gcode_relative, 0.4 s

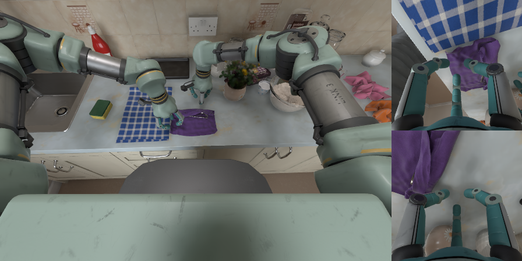R 587 -24 950, 6 3 -100, 100 3 6, 34, tips 0 -25 146, 22 12 146, -21 13 147. L 429 99 973, 0 -14 -99, 97 25 -3, 32, tips 0 24 147, 21 -12 146, -21 -12 146. Base. Head 0 60. Camera 95 1 1486, 50 0 -87, 0 -100 0

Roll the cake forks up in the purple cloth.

T1 G91 G1 X-36.8 Y-13.9 Z17.4 A0.5 B1.0 C-3.0 S33.3
T2 G91 G1 X-2.0 Y-2.3 Z-5.8 A1.1 B0.1 C0.0 S32.2
